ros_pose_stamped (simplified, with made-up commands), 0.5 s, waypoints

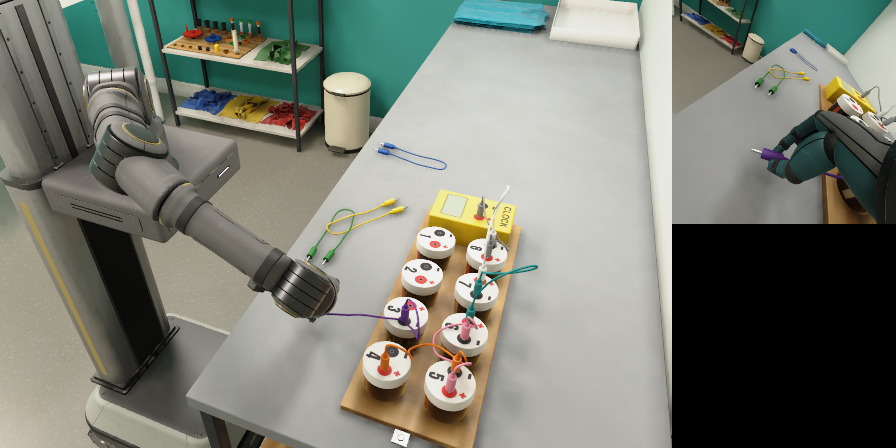R 498 -123 38, -21 3 -98, 16 99 0, 2, tips 12 28 104, 15 48 105, 5 38 53. Base. Camera 768 -670 730, -30 71 -63, 92 38 -1
pose: {position: {x: 0.4983, y: -0.1226, z: 0.0378}, orientation: {x: -0.081, y: -0.991, z: -0.008, w: 0.107}}
gripper: {position: 0.0019}
thumb: {thumb_x: 0.0124, thumb_y: 0.0283, thumb_z: 0.1038}
index: {index_x: 0.0154, index_y: 0.0480, index_z: 0.1055}
middle: {middle_x: 0.0055, middle_y: 0.0378, middle_z: 0.0531}
base: {forward: 0.0000, left: 0.0000, turn_left: 0.000}

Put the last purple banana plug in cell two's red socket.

pose: {position: {x: 0.5080, y: -0.1157, z: 0.0636}, orientation: {x: -0.095, y: -0.994, z: -0.007, w: 0.056}}
gripper: {position: 0.0000}
thumb: {thumb_x: 0.0165, thumb_y: 0.0423, thumb_z: 0.0988}
index: {index_x: 0.0163, index_y: 0.0339, index_z: 0.0995}
middle: {middle_x: 0.0055, middle_y: 0.0377, middle_z: 0.0531}
base: {forward: 0.0002, left: 0.0000, turn_left: 0.000}
